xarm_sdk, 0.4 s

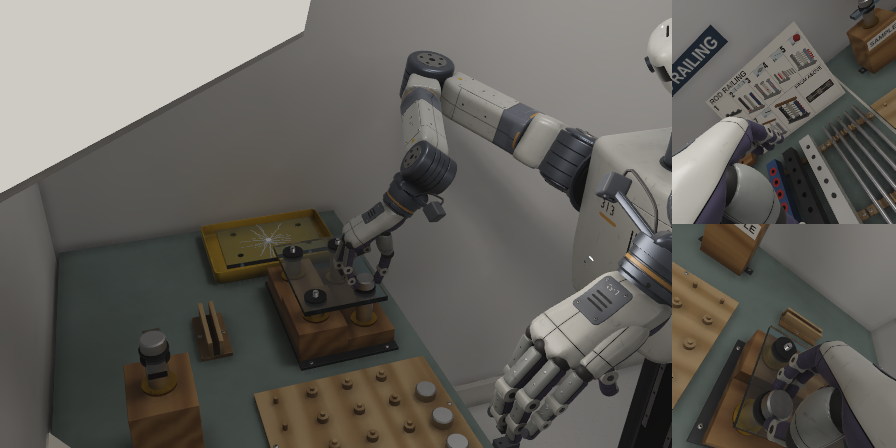R 458 -221 925, 0 1 -100, 99 -12 0, 26, tips 15 26 124, 24 67 125, 6 67 125, -10 43 56, -22 41 51. L 459 305 1135, 0 0 -100, -100 0 0, 96, tips 15 12 123, 21 -106 124, 4 -106 125, -13 -107 122, -28 -104 102. Base. Camera 798 692 1596, -26 -83 -50, -96 30 0
right.set_servo_cartesian([458.4, -220.6, 924.7, -179.9, -0.4, 82.8])
right.set_gripper_position(229)
right.move_thumb(15.3, 26.2, 124.4)
right.move_index(24.2, 66.9, 125.4)
right.move_middle(5.8, 67.2, 125.0)
right.move_ring(-10.0, 43.0, 55.9)
right.move_little(-21.8, 41.4, 50.7)
left.set_servo_cartesian([459.3, 305.4, 1135.3, 180.0, 0.0, -90.0])
left.set_gripper_position(850)
left.move_thumb(15.1, 12.0, 123.1)
left.move_index(21.1, -105.7, 124.2)
left.move_middle(4.0, -106.2, 125.3)
left.move_ring(-12.5, -106.9, 121.5)
left.move_little(-28.1, -104.4, 102.2)
base.move(0.0, 0.0, 0.0)

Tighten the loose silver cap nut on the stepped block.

right.set_servo_cartesian([459.5, -220.7, 924.5, -179.7, 0.0, 27.6])
right.set_gripper_position(96)
right.move_thumb(17.4, 43.1, 120.0)
right.move_index(23.0, 57.0, 122.3)
right.move_middle(6.3, 59.8, 121.9)
right.move_ring(-10.3, 42.4, 56.2)
right.move_little(-21.4, 41.5, 50.6)
left.set_servo_cartesian([459.6, 305.6, 1135.2, 180.0, -0.1, -90.0])
base.move(0.0, 0.1, 0.0)
